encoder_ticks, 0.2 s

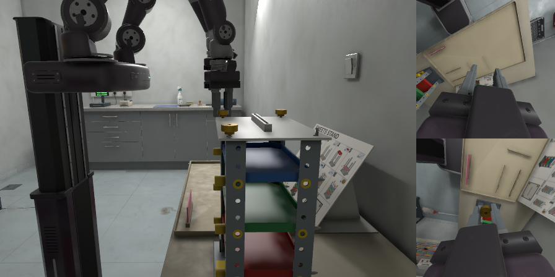R joints -14 29 22 108 0 20 -100, 401 -103 352, 0 0 -100, 91 41 0, 26. L joints 19 20 18 113 0 30 126, 386 302 420, 0 0 -100, 57 82 0, 39. Torso joints 982. Base. Camera 368 -927 444, -1 98 -20, 100 1 -1
1889,2376,2302,3279,2050,2280,905,26,2264,2272,2247,3328,2044,2392,3485,39,982,0,0,2048

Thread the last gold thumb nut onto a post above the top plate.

1913,2389,2246,3206,2046,2396,581,0,2264,2271,2247,3330,2044,2391,3485,39,982,0,0,2048
